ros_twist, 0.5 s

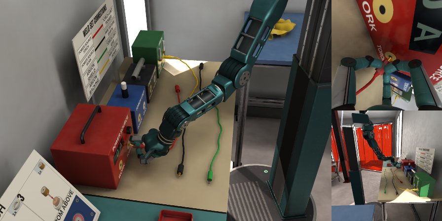R 605 169 55, 66 -54 -51, 6 -65 76, 11, tips 0 -20 136, 2 1 129, -17 10 136. Base. Camera 542 1100 943, -5 -78 -62, -99 10 -5

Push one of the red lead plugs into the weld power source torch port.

twist: {linear: {x: 0.008, y: 0.006, z: 0.005}, angular: {x: 0.09, y: 0.27, z: -0.13}}
gripper: {position: 0.000}
thumb: {thumb_x: 0.000, thumb_y: -0.002, thumb_z: 0.002}
index: {index_x: 0.005, index_y: 0.004, index_z: 0.004}
middle: {middle_x: -0.004, middle_y: 0.003, middle_z: 0.003}
cmd_vel: {linear: {x: 0.000, y: 0.000}, angular: {z: 0.000}}
